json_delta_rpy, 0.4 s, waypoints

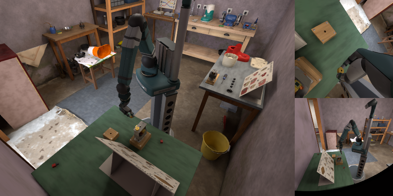R 309 254 110, -44 42 -80, 44 -67 -60, 9, tips 15 30 124, 16 62 125, 6 44 64. Base. Camera 508 912 883, -33 -67 -67, -91 42 2

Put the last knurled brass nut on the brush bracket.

{"arm": {"position": {"x": -4.4, "y": 30.0, "z": 23.6}, "rotation": {"roll": 5.6, "pitch": -9.6, "yaw": 29.2}, "grip": 0.00, "thumb": {"thumb_x": 0.7, "thumb_y": 8.3, "thumb_z": -2.2}, "index": {"index_x": 1.1, "index_y": -9.0, "index_z": -2.5}, "middle": {"middle_x": -0.1, "middle_y": 0.0, "middle_z": -0.1}}, "base": {"forward": 0.1, "left": 0.0, "turn_left": 0.0}}
